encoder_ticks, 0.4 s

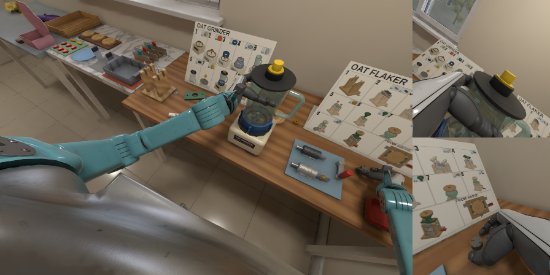R joints 23 29 -11 68 0 -31 98, 616 -429 15, 65 32 -69, 45 -89 0, 28, tips 15 17 124, 15 76 125, 6 43 74. L joints 32 24 -42 117 -8 -50 124, 559 42 271, 53 -82 -23, -84 -54 0, 96, tips 15 14 122, 20 -110 121, 3 -109 125. Torso joints 329. Base. Camera 125 32 592, 50 25 -83, 45 -90 0
2307,2381,1919,2826,2053,1696,3160,28,15,17,124,15,76,125,6,43,74,2407,2327,1570,3381,1952,1481,3462,96,15,14,122,20,-110,121,3,-109,125,329,0,0,2048

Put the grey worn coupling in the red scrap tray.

2310,2378,1920,2822,2050,1698,3160,24,15,20,124,15,73,125,6,44,73,2408,2326,1571,3380,1954,1480,3462,93,14,-5,125,19,-86,126,5,-90,127,329,0,0,2048
